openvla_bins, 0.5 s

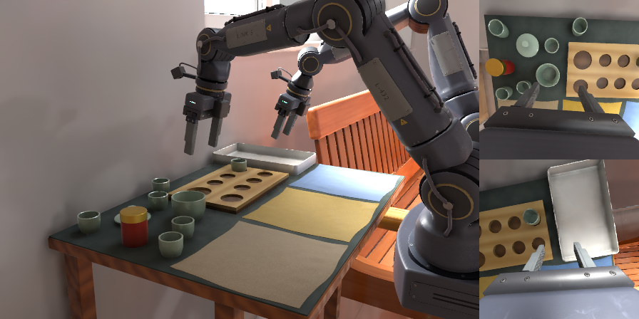R 122 -79 1351, -31 84 44, 56 -21 80, 58. L -85 -33 1040, -18 92 36, 53 -22 82, 78. Base. Camera 411, 0 -96 -27

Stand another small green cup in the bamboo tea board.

207 99 139 120 150 123 134 80 151 196 145 130 153 156 128 128 128
